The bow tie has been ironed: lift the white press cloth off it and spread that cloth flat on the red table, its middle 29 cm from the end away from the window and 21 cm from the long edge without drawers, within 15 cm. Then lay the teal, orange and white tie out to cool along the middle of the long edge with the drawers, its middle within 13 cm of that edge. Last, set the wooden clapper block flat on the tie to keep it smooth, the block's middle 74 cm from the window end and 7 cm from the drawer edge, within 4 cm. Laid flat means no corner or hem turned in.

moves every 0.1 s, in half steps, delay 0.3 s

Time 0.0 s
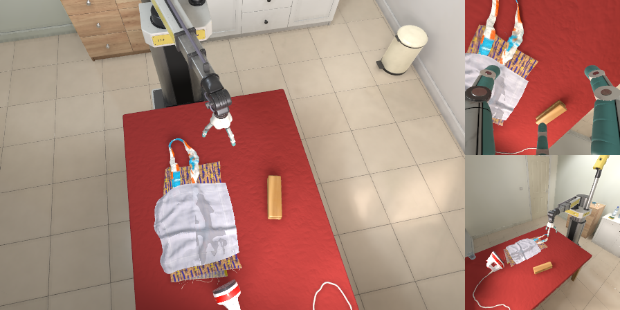C563 R489826445500600500598500520142t500418647i571541647m429541647e479764468

hold
R499500498500504500500t500504500i497498500m503498500
R500500496498510501500t500507500i494497500m506497500
R500500491494516501500t500510500i491495500m509495500
R500500489492524501500t500510500i491495500m509495500
R498500486492530501500t500509500i491495500m509495500
R497498484492534501500t500507500i491495500m509495500
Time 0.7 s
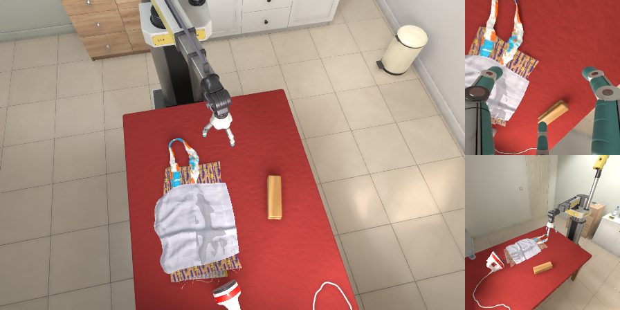C563 R489826444499600499599501515137t500424647i566538647m434538647e479764468

R499498483489536500500t500505500i491495500m509495500
R499498483489538500500t500505500i491495500m509495500
R498498481488538499500t500506500i491494500m509494500
R496498482488536499500t500507500i491494500m509494500
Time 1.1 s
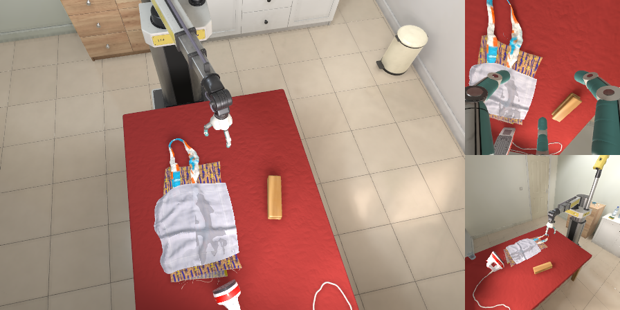C563 R489825441498600494600502494112t500435647i555532647m445532647e479764468

R497496484488536499500t500508500i491494500m509494500
R499496483488536497500t500508500i490495500m510495500
R498496481488536497500t500508500i490494500m510494500
R496496482488536497500t500508500i495498500m505498500
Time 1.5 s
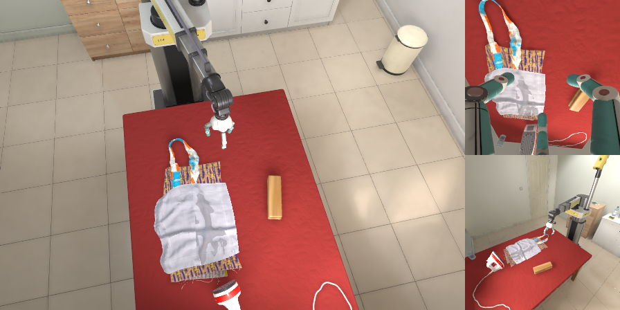C563 R488825437496599486595500468091t500442647i545525647m455525647e480764469

R499496483489536496500t500508500i495497500m505497500
R499496483489536494500t500509500
R499494483487536495500t500505500
R497494484487536495500t500505500
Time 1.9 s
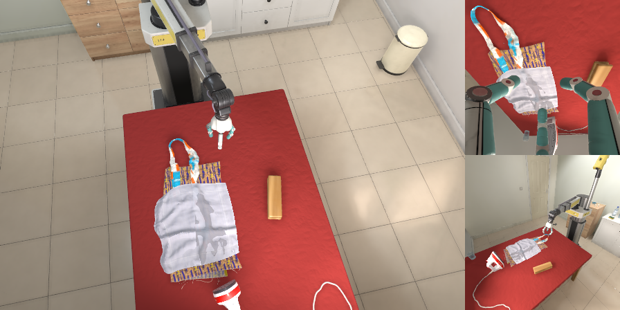C563 R488824434493598479583494445070t500452647i535520647m465520647e481764469

R499494483486534493500t500503499i496498499m504498499
R498494481486534493500t500506499i492496498m508496498
R499492483486536493500t500502500i501500500m499500500
R499492483486536493500
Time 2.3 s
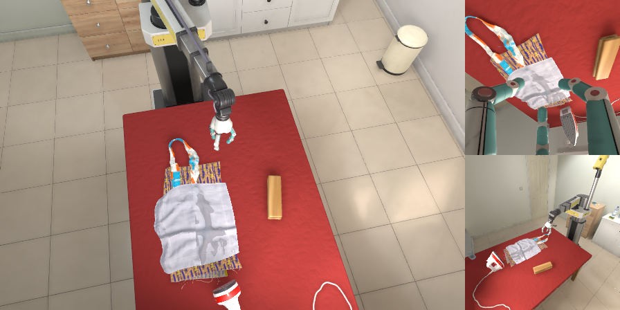C563 R487823430491596474569487429062t500459647i533519647m467519647e482764470

R499492483487534491500
R498492481486534489500
R498492481486534489500
R499490483485534491500
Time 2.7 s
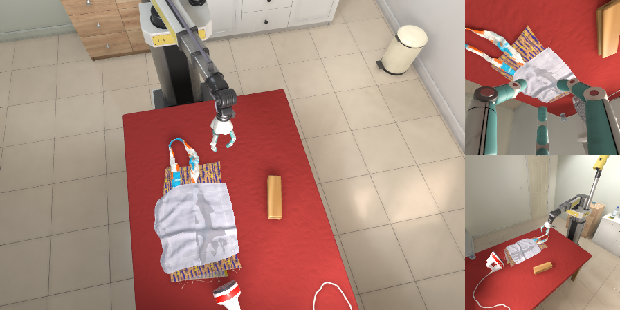C563 R487821426488593466545475415058t500462647i532518647m468518647e483764470

R499490483484534490500
R497490484484534490500
R496490482485532487500
R498490481483532488500
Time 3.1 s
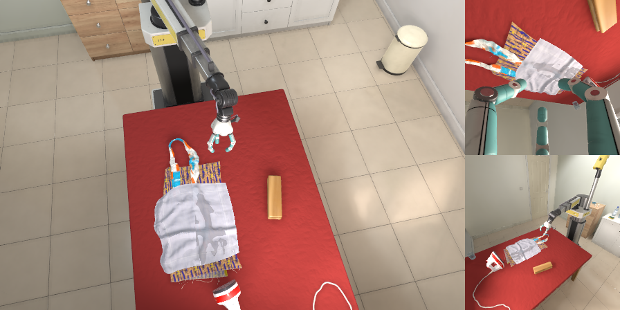C563 R487820423486591461525465410060t500462647i533519647m467519647e484764470

R498488481483532488500
R499488483483532488500
R499488483484532485500
R496488482484532485500
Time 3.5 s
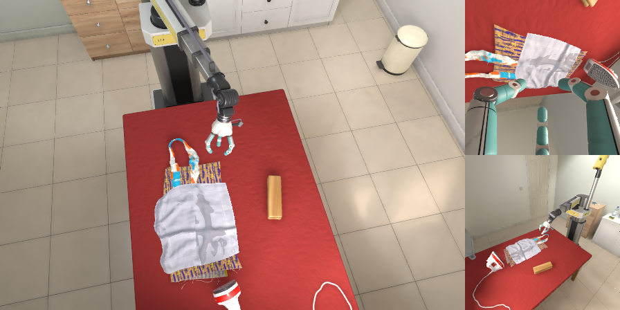C563 R486818418483587454497453412060t500462647i533519647m467519647e485764470

R498488481483530486500
R498486481483530486500
R499486483482530484500
R499486483482530484500
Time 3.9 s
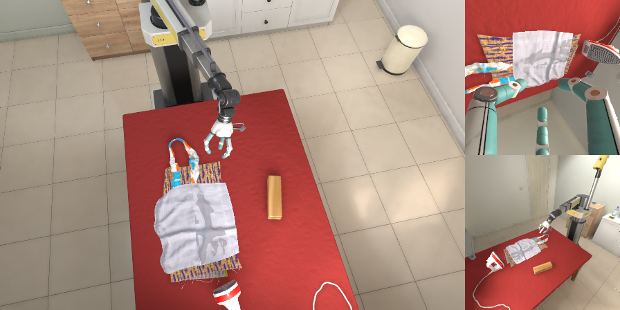C563 R486816415481584449476445420060t500462647i533519647m467519647e486764469

R499486483484530483500
R499486483483530481500
R498486481481528482500
R498486481481528482500
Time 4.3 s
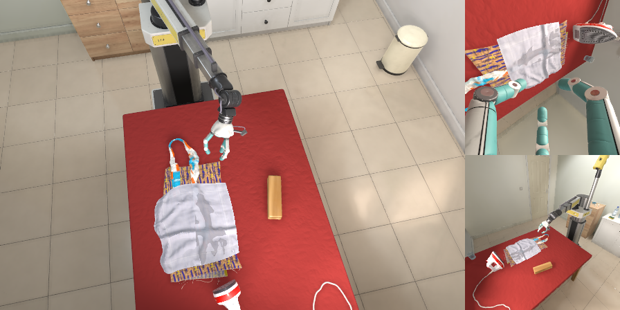C563 R485812411478579442451440437060t500462647i533519647m467519647e487764469

R498486481481528482500
R499484483480528480500
R497484484480526480500
R499484483480526480500
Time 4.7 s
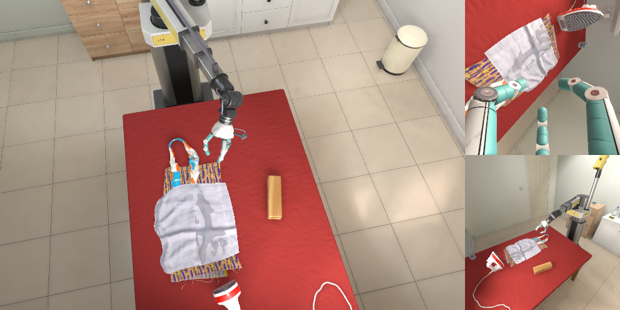C563 R485810407476574438435440454060t500462647i533519647m467519647e488764468

R498484481480526480500
R498482481480526480500
R497484484480524480500
R499484483483520481500
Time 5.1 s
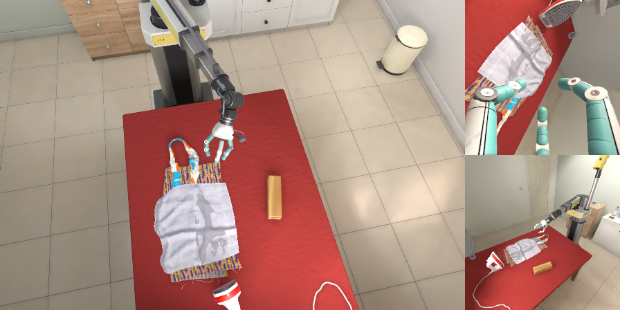C563 R484807404473569433420445476060t500462647i533519647m467519647e489764467

R498488486484516485500
R500490489488514488500
R498494495492508493500
hold
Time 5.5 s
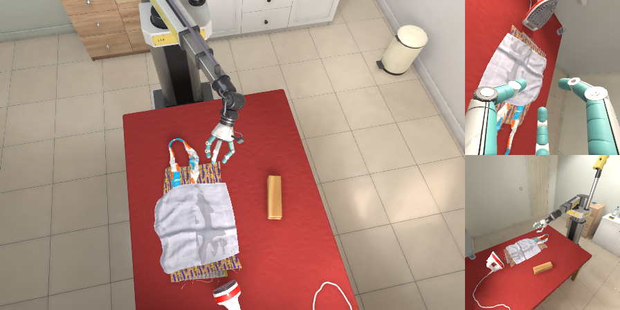C563 R484803400470564429411455497060t500462647i533519647m467519647e490764466

hold
hold
hold
R500502500
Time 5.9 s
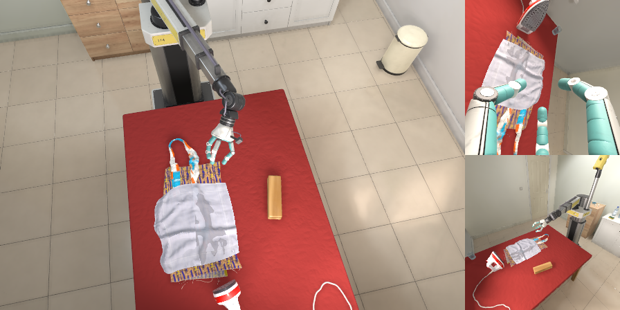C563 R483802398470561427408461505060t500462647i533519647m467519647e490764466

R500508500
R502516499e502516499
R500524500e502524499
R500532500e502532499
R500540500e500540500
R500548500e501544497
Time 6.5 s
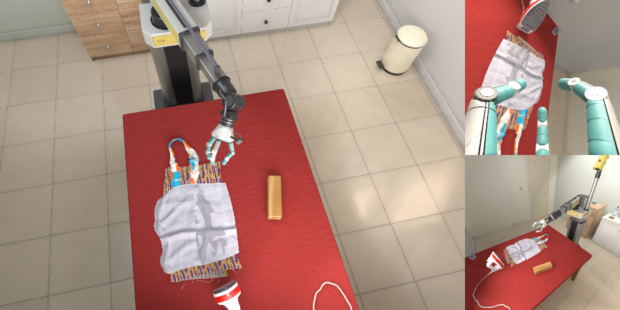C563 R484803398470561427408461505060t500462647i533519647m467519647e490766466

R500556500e500548496
R500562500e499548494
R500560500e500548496
R500556500e501546497
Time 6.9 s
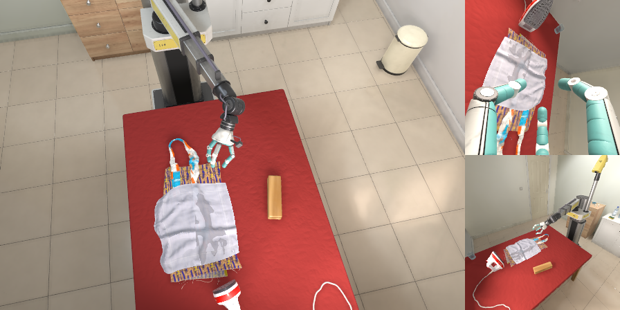C563 R484811398470561427408461505060t500462647i533519647m467519647e491773466

R500552500e500546500
R500554500e501546497
R500554500e502546499
R500554500e499546498
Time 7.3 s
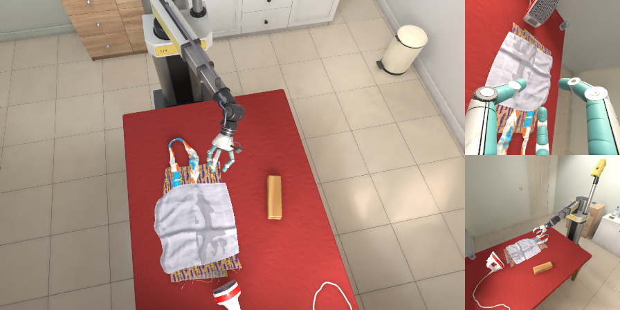C563 R484822398470563428408461504060t500462647i533519647m467519647e490783465

R500554500e502546499
R500554500e501546497
R500554500e501546497
R500556500e499546498
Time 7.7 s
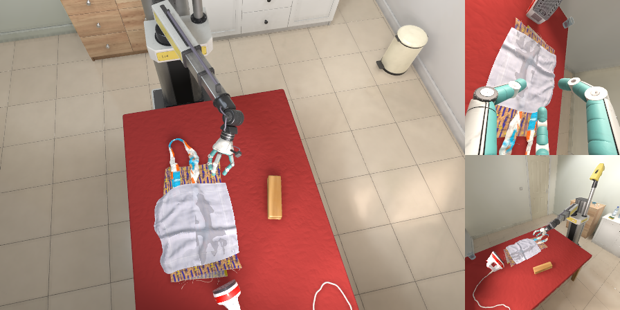C563 R484832398470563428408461504060t500462647i533519647m467519647e490793465

R500552500e500546500
R500552500e500546500
R500552500e500546500
R500554500e500546500
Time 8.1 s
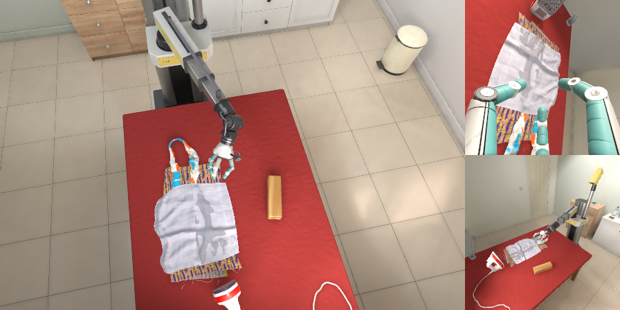C563 R484842398470563428408461504060t500462647i533519647m467519647e490803465

R500556500e499546498
R498556501e499546498
R498552501e500546500
R500552500e502546499
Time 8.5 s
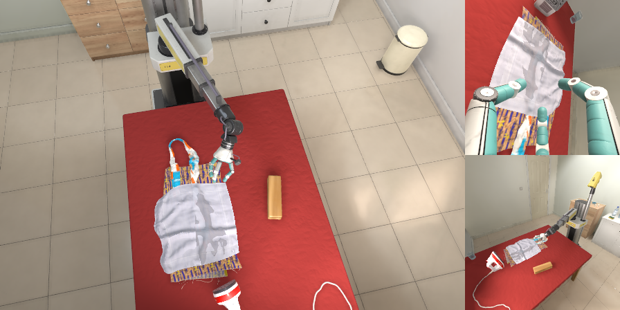C563 R484851398470563428408461504060t500462647i533519647m467519647e490813465

R502554499e502546499
R500554500e501546497
R500554500e500546500
R500554500e500546500
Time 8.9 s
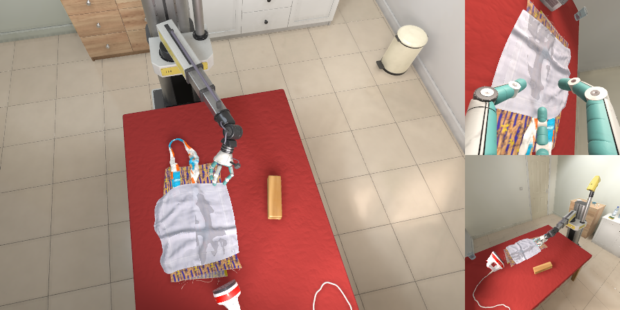C563 R484862398470563428408461504060t500462647i533519647m467519647e490823465

R500554500e502546499
R500550500e500546500
R500546500e501546502
R500538500e502544504
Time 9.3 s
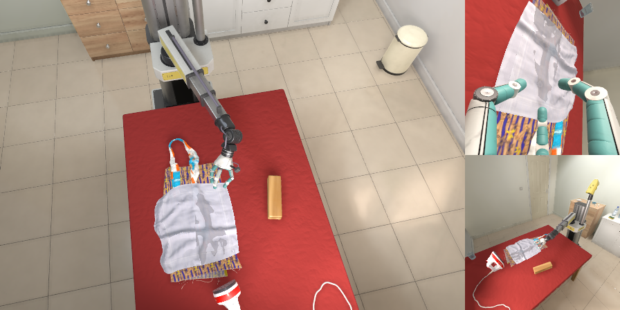C563 R484872398470563428408461504060t500462647i533519647m467519647e490833465

R500530500e501532502
R500518500e500520500
R500508500
hold
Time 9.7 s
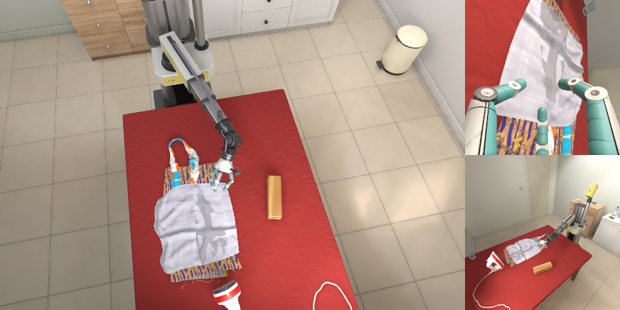C563 R484881398470561427408461505060t500462647i533519647m467519647e491843466

hold
hold
R499512498507500497500
R500524496513500494500
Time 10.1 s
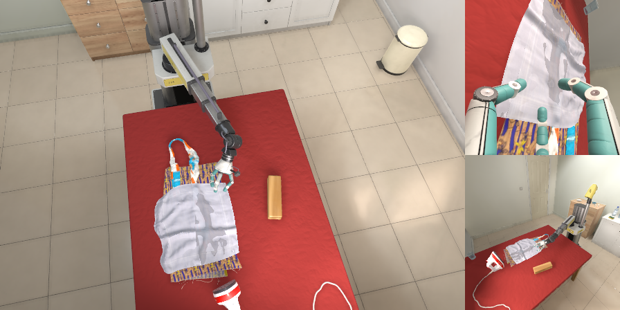C563 R484883398470561427408461505060t500462647i533519647m467519647e491846466

R501526493515500493500
R501522493513500494500
R500516496509500496500
R499512498507500497500
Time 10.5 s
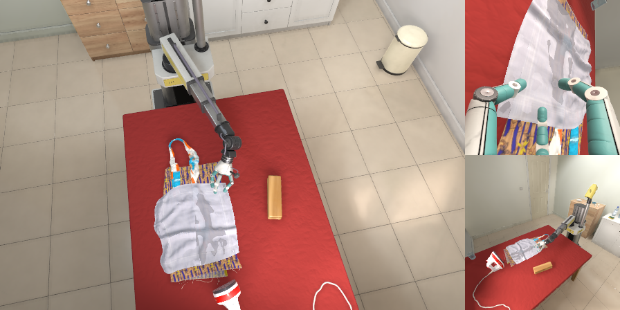C563 R484886398471566431407463503060t500462647i533519647m467519647e490846464

hold
hold
hold
R499504498502500499500
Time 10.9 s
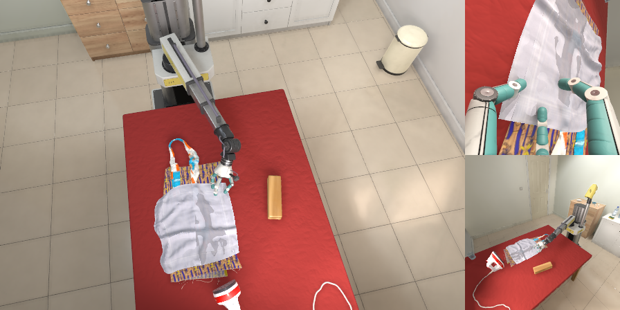C563 R484889397473571435406465501060t500462647i533519647m467519647e489846460

R499506498504500498500
R499506498
R500504500502500499500
hold
hold
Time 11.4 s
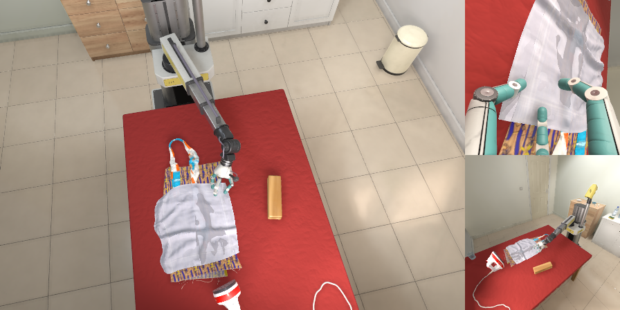C563 R484890397474572436406466500060t500462647i533519647m467519647e489846459

R500500500
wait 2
R500502500502500499500
R499506498504500498500
R499506498506500499500
R500504500
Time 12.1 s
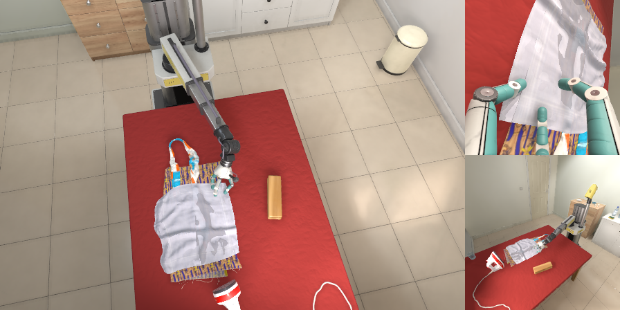C563 R484891397474573437406466500060t500462647i533519647m467519647e489846459

R500502500502500499500
R500502500m499500500
hold
Rm498500500
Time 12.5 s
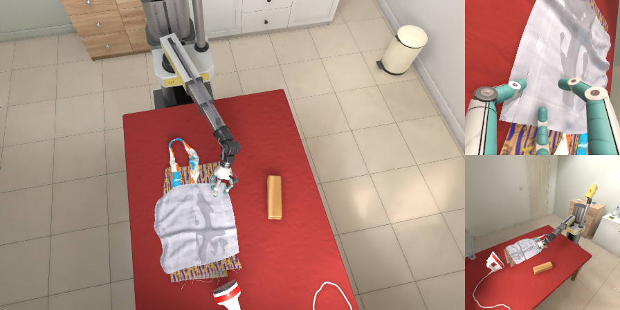C563 R484892397474575439406467499059t500462647i533519647m468519647e489846457

Rt500502500i498499500m500498500
R500502500t500505500i495498500m503497500
R500504500502500499500
R501504502t500505500i495497500m503497500
R501504502502500499500t500505500i495497500m503497500
Rt500505500i495497500m503497500
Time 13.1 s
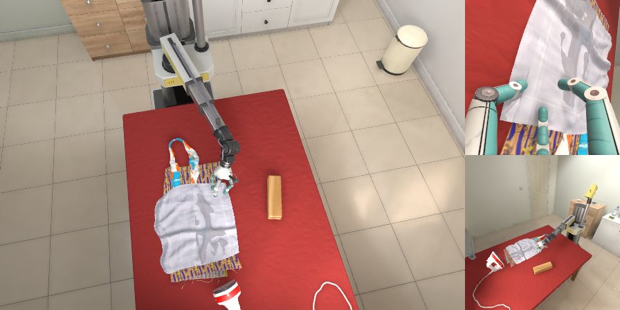C563 R484892397475575439406467499056t500465647i532518647m469519646e489846457

R501502502t500505500i495497499m503497500
R501502502502500499500t500505500i495497500m503497501
R501502502t500505500i495497500m502497501
R501504502t500505500m503497500
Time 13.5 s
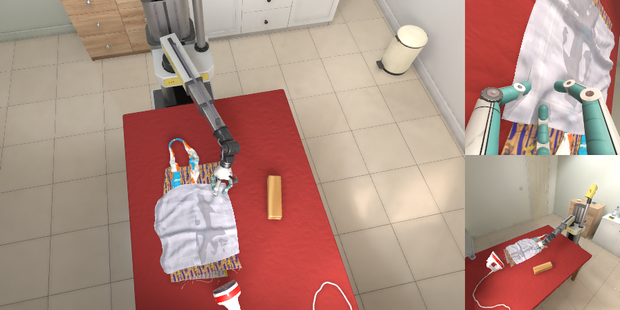C563 R484893397475576440405468498043t500471646i526515647m474517646e488846457

Rt500505500i495497500m503496500
R503502501502500499500t500505500i495497500m503496500
R503502501t500504500i495497500m503495500
R501502502502500499500t500504500i495497500m503496500
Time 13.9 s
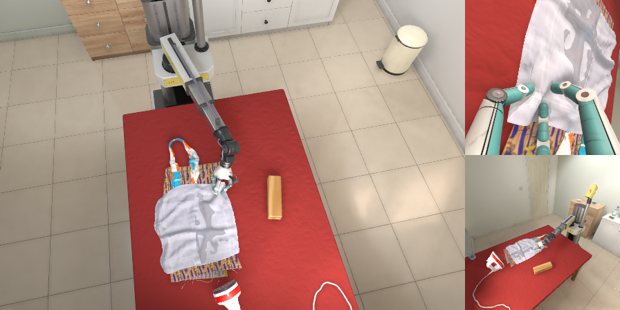C563 R484893398475577441405468498032t500477646i520512647m478515647e488846457

R501504502t500505500i495497500m503496500
R501504502502500499500i495497499m503496500
R501502502t500504500i495497499m503496500
R501502502t500504501i495497500m502496501
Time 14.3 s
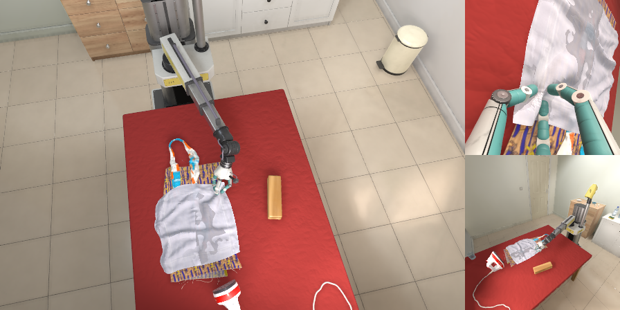C563 R484893398476578442405469497021t500483646i515508647m483512646e489846457

R501502502502500499500t500504500m502496500
R502504504t500505500i496498500m503496500
R501502502502500499500t500505500i495497500m503496500
R499502503i494496499m503496500
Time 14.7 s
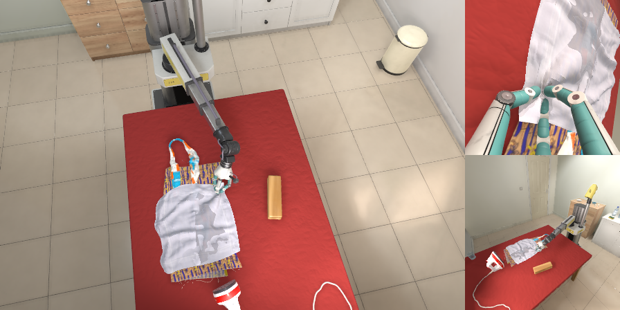C563 R485894399476578443405469497010t500488646i509505646m487510646e489846457

R499504503504500498500t500500499i493495499m503495500
Rt500500499i497497497m504494499
R500502500502502499500t500505497i490493494m505493496
R501494502496502502500t500515493i479488485m515486488
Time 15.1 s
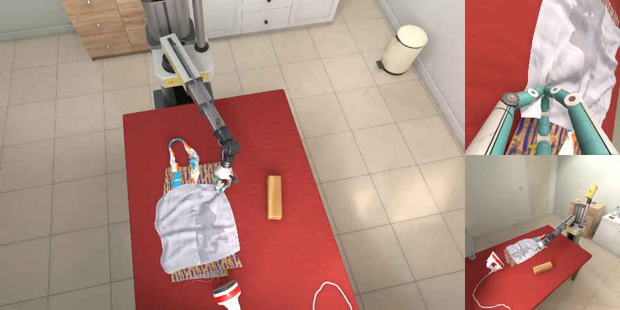C563 R485894399476579443405469497005t500492647i508506648m490509647e489846457

R503488503491500504500t500523486i469482474m525481478
R505476506484500507500t500524486i468481473m525481479
R506468508478500510500t500517490i475484481m516486487
R505462511475500509500t500512494i481488487m510490492
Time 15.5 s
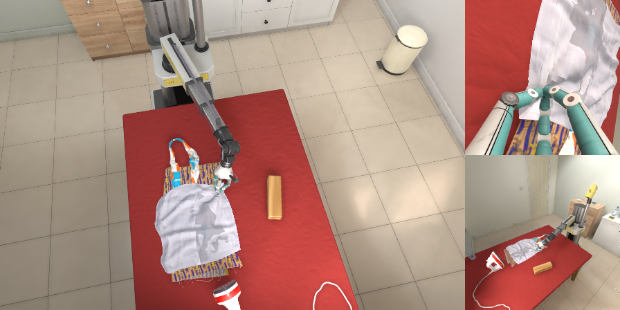C563 R485894400476579443405469498001t500493646i507504648m493508646e489846458

R505460511475500509500
R506466508480500509500
R504474505485500507500
R501486502
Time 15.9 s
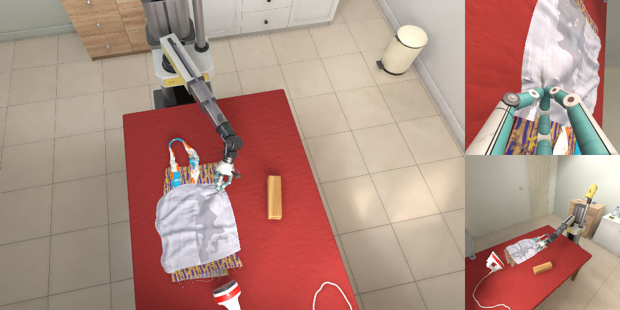C563 R486888401472569433407464502000t500494646i507505648m495508645e491846465

R500494500496500502500
hold
hold
hold
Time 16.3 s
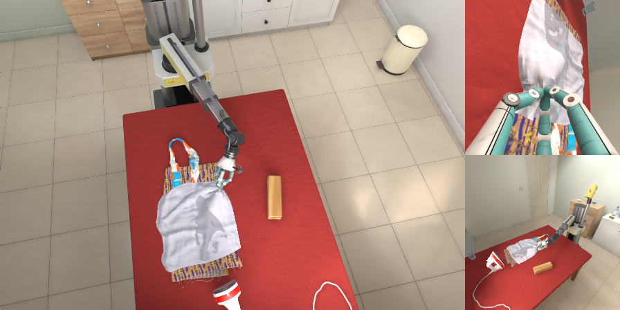C563 R487883402469560426408460506000t500494646i507505649m495508645e493846469

R499498507498498501500
R498494514496496502500
R496490526494494501500
R495486533492492501500
R496482544490492502500
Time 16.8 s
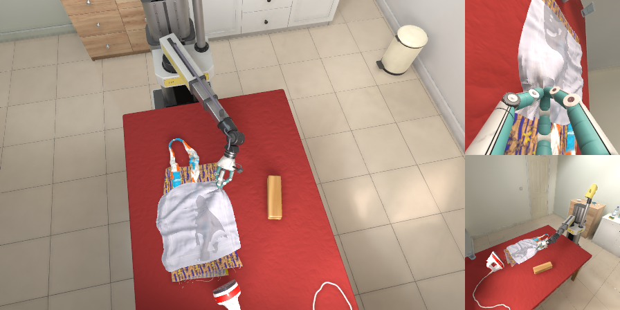C563 R487882403469559425409460506000t500494646i507505649m495508645e493846470

R497480552488490503500
R498476564486490504500
R499474575486490504500
R503476584486490504500
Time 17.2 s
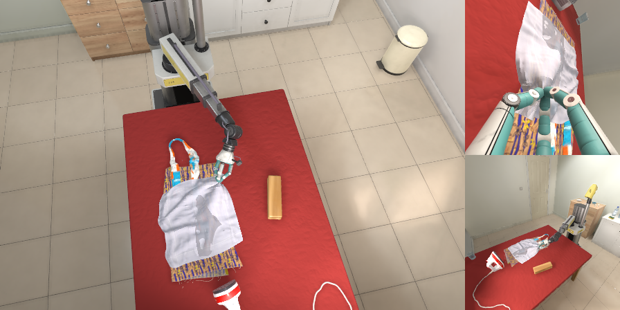C563 R486879410473554420409459503000t500494646i507505649m495508645e490846479

R506478585488490503500
R510482590491492504500
R511486592494494505500
R514490595495496504500
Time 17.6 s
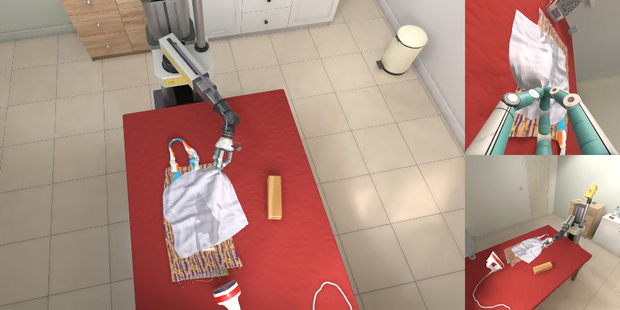C563 R486874425477546414410456500000t500494646i507506649m495508645e486846497

R517494596497498503500
R521496596499502503500
R526498596500504504500
R531498593499504503500
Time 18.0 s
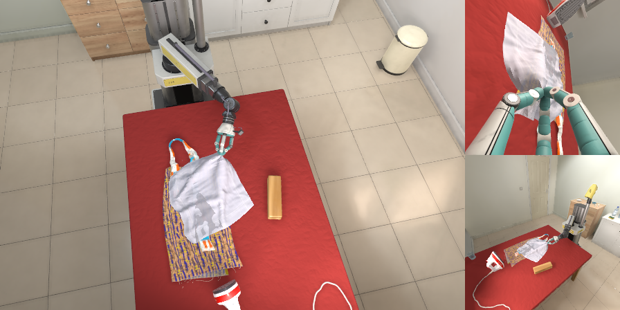C563 R489871444480541411411454499000t500494646i507506649m495508645e485846516

R533498593499504503500
R537498591498506501500t500513493i480487486m512488491
R540500589500506500500t500512494i481487487m511489492
R544502588499506498500t500514492i478486484m514487490
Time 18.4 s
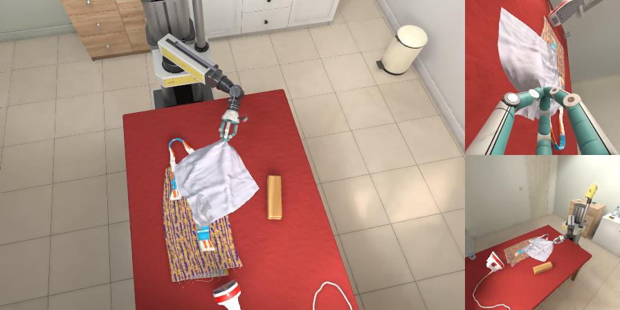C563 R494870461477540411412452501000t500494646i507506649m495508645e489846533

R548502586501504497500t500517490i475484481m516486487
R553506584503504497500t500519488i472482477m519484484
R560510580504502494500t500521486i470481474m522483481
R568516572507502492500t500523484i468479471m524481478
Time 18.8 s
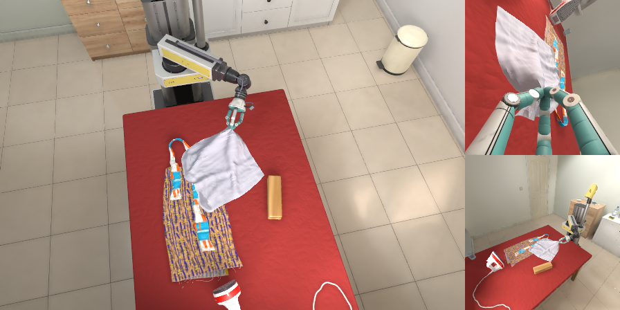C563 R503870482474540412412452505000t500494646i507506649m495508645e496846547

R573522564509502491500t500524484i467479469m525481477
R578524557512504492500t500522486i469480473m523482480
R579524554512506492500t500517490i475484480m517486486
R583524552512506492500t500511494i482487487m510489492
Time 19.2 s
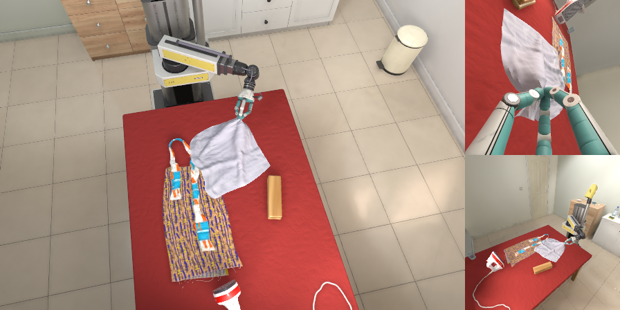C563 R516872498474543414410456505000t500494646i506506649m495508645e506846559

R584524550512508492500
R587524546513508494500
R587522546512510497500
R586520545512510497500
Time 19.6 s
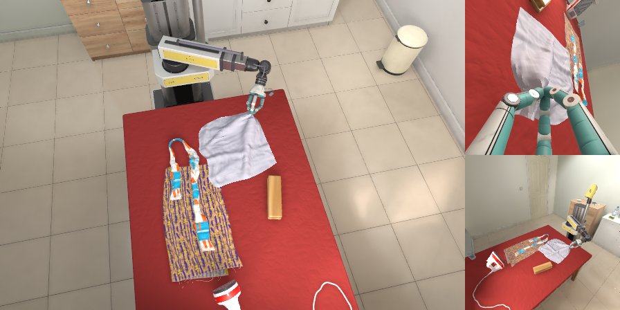C563 R530877508473550418409460505000t500494646i507506649m495508645e522846565

R585520543512512497500
R581520538512512497500
R576520536513512499500
R562524529516510497500i481488487
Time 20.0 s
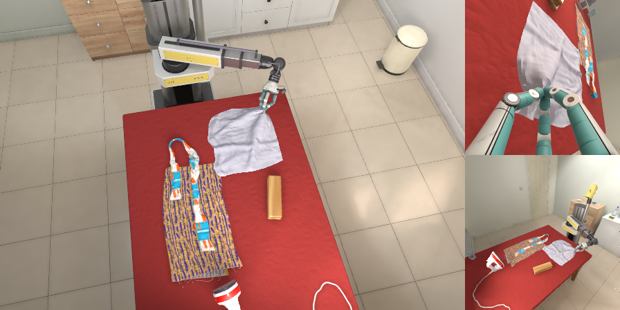C563 R548881518470558424408462508000t500494646i507505649m495508645e542846570

R545530521519508494500
R521532508520506491500
R506530499520502491500
R496526495516500491500
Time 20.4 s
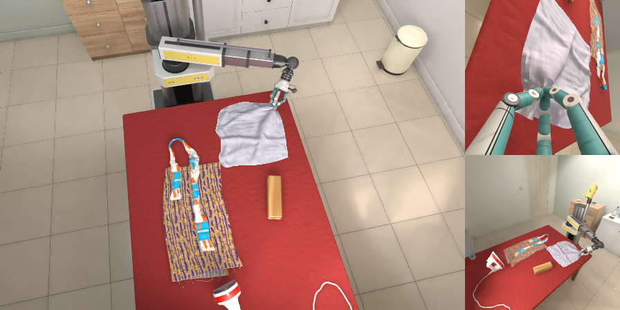C563 R563886525465565432408463512000t500494646i507505649m495508645e560846571

R493522494514500492500
R494516496510500493500
R497510497507500497500
R499506498
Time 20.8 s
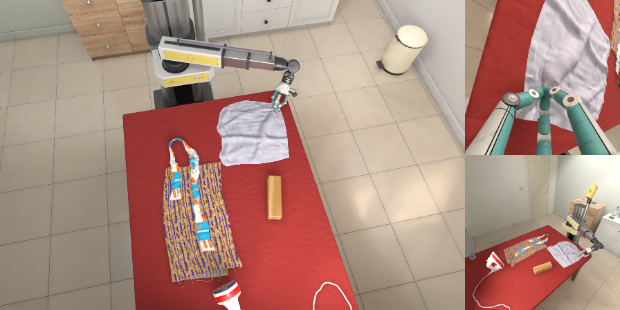C563 R566892526468576443406468509000t500494646i507505649m495508645e561846567

R499502498502500499500
hold
Rt500514492i478486484m513488490
Rt500515491i477486483m514487488
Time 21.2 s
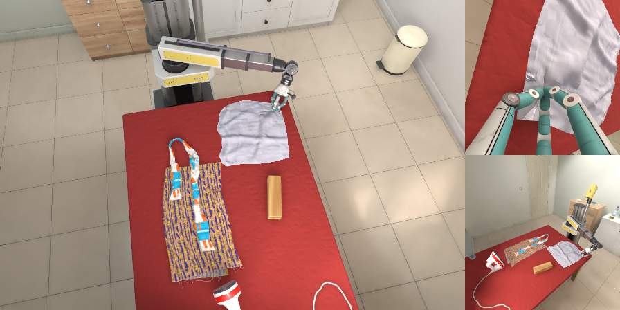C563 R565894526470579447405469508000t500494646i507505649m495508645e559846565

R499500498t500505495i487491489m506492493
Rt500487500i507503497m489502500
R498498496498500501500t500478501i521511499m477509502
Rt500473502i524514500m474511503
R498498496t500474502i519511501m483509502
